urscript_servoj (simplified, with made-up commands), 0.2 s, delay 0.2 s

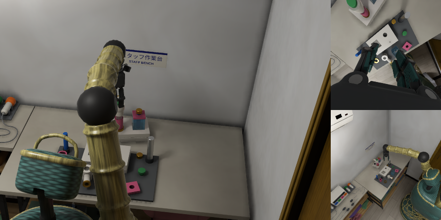R joints 163 -12 -2 88 12 -75 55, 731 -127 351, 1 -1 -100, -84 -54 0, 48. Torso joints 443. Camera -860 -258 1481, 81 -4 -59, 0 -100 7
servoj([2.8416, -0.2050, -0.0398, 1.5274, 0.2052, -1.3140, 0.9681])
rq_move(146)
set_torso([0.443])

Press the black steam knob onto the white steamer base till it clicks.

servoj([2.7863, -0.1858, 0.1123, 1.5999, 0.1367, -1.1630, 1.3546])
rq_move(144)
